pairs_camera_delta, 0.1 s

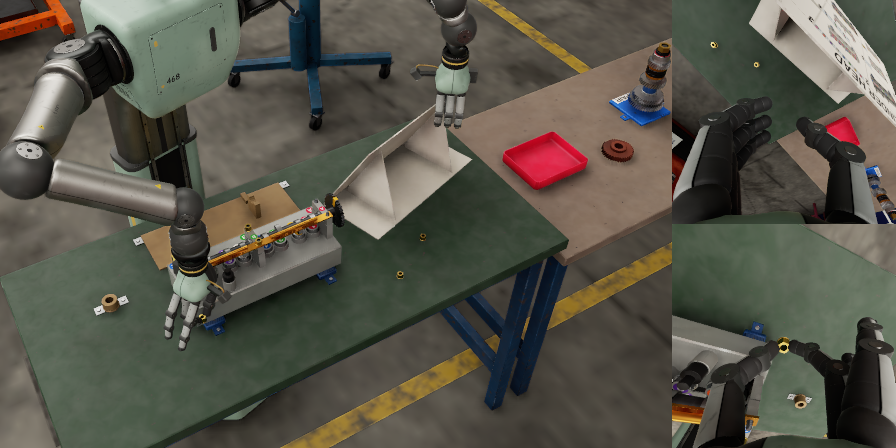R -287 195 1643, -1 74 68, -57 55 -61, 9, tips 0 -14 144, 23 86 142, 0 12 145, -23 78 144. L 265 -256 1815, 0 71 71, 13 -70 70, 28, tips 0 24 145, 23 -22 146, 0 -22 146, -23 -23 147. Base. Camera 1438, 0 -70 -72

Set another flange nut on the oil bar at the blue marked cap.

R: position x=-19 y=-56 z=-4 rotation rx=-0.5 ry=-16.8 rz=-16.4 grip=-9 thumb thumb_x=+0 thumb_y=+11 thumb_z=-4 index index_x=+0 index_y=+1 index_z=+0 middle middle_x=+0 middle_y=-17 middle_z=-8 ring ring_x=+0 ring_y=+0 ring_z=+0 | L: position x=+0 y=+0 z=+0 grip=+1 thumb thumb_x=+0 thumb_y=+0 thumb_z=+0 index index_x=+0 index_y=+0 index_z=+0 middle middle_x=+0 middle_y=-1 middle_z=+0 ring ring_x=+0 ring_y=+0 ring_z=+0 | base forward=+0 left=+0 turn_left=+0.0
